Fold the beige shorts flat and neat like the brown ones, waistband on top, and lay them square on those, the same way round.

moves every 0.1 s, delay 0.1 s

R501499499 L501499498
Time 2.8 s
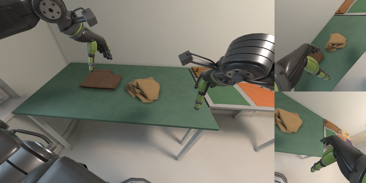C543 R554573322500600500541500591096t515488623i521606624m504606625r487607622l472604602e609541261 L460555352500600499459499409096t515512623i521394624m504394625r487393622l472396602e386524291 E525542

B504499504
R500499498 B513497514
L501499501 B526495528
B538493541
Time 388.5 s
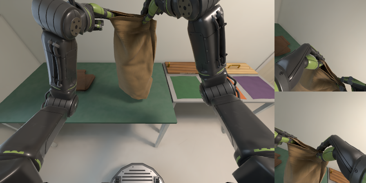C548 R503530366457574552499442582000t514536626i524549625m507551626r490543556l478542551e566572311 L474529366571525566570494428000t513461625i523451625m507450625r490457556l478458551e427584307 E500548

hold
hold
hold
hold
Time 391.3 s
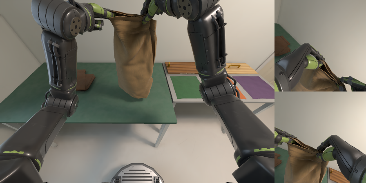C548 R503530366457574552499442582000t514536626i524549625m507551626r490543556l478542551e566571311 L474529366570525566570494428000t513461625i523451625m507450625r490457556l478458551e426584307 E500548

L496500500499500499500 B510523500
B512530500
B514535500
L498498498 B516541500
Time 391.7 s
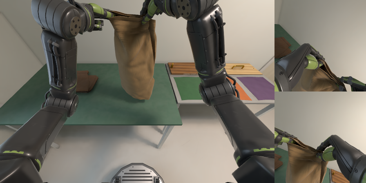C548 R503530366457574552499442582000t514536626i524549625m507551626r490543556l478542551e565571311 L474529367570525566570493429000t513461625i523451625m507450625r490457556l478458551e426584307 E500548

B519546500
B520549500
B522553500
B523557500
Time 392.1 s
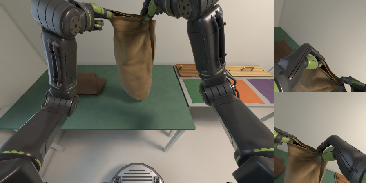C548 R503530366457574552499442582000t514536626i524549625m507551626r490543556l478542551e566572311 L474529367571525566570493428000t513461625i523451625m507450625r490457556l478458551e427584307 E500548

B524560500
B525562500
B526565500
B526565500
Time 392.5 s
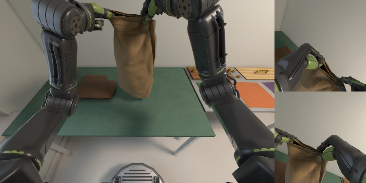C548 R503530366457574552499442582000t514536626i524549625m507551626r490543556l478542551e566572311 L474529366571525566570493428000t513461625i523451625m507450625r490457556l478458551e427584307 E500548

B527565500
B527565500
B526564500
B525561500
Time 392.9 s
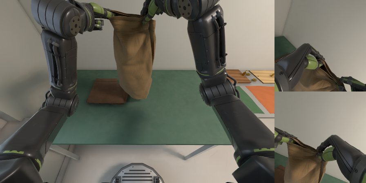C548 R503530366457574552499442582000t514536626i524549625m507551626r490543556l478542551e566572311 L474529366571525566570493428000t513461625i523451625m507450625r490457556l478458551e427584307 E500548

B524559500
B522556500
B521552500
B520549500
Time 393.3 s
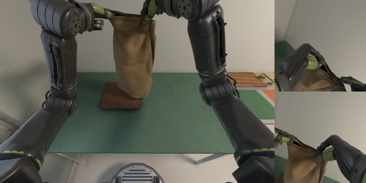C549 R503530366458574552499442582000t514536626i524549625m507551626r490543556l478542551e567571311 L474529366571525566569493428000t513461625i523451625m507450625r490457556l478458551e428584307 E500548

B518544500
B516539500
B513533500
B511527500
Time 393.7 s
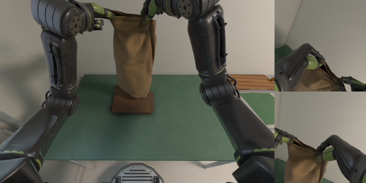C549 R503530366458574552499442582000t514536626i524549625m507551626r490543556l478542551e567571311 L474529366571525566569493428000t513461625i523451625m507450625r490457556l478458551e428584307 E500548

B508520500
B506514500
B503508500
hold
